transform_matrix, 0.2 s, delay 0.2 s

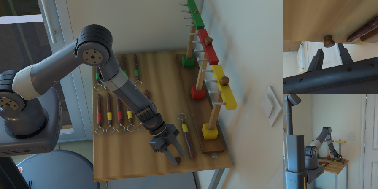R 622 -173 39, 50 -50 -71, 71 70 0, 40. Base. Camera 412 -746 1078, 8 65 -75, 99 -11 1
matrix: -0.493 0.712 0.499 0.622 0.504 0.702 -0.503 -0.173 -0.709 0.004 -0.705 0.039; gripper: 0.040
base: 0.000 0.000 0.000

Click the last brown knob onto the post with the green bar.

matrix: -0.493 0.711 0.501 0.623 0.504 0.703 -0.502 -0.173 -0.709 0.005 -0.705 0.019
